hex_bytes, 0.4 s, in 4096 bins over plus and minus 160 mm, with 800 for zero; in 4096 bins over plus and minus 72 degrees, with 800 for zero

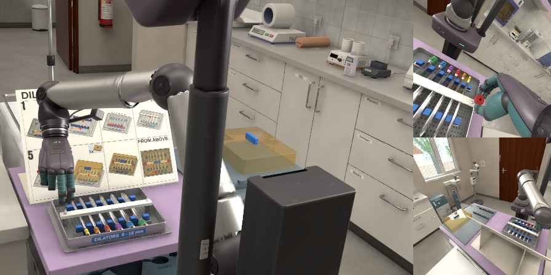R -283 590 1065, 0 100 0, 32 0 -95, 18, tips 16 29 124, 24 63 126, 6 62 125, -10 43 56, -22 42 51. Base. Camera 679, 3 36 93, 100 -8 0

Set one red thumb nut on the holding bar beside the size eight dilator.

8117FC8667FD80167CF57800800800800800800800800800800800800800800800800804800
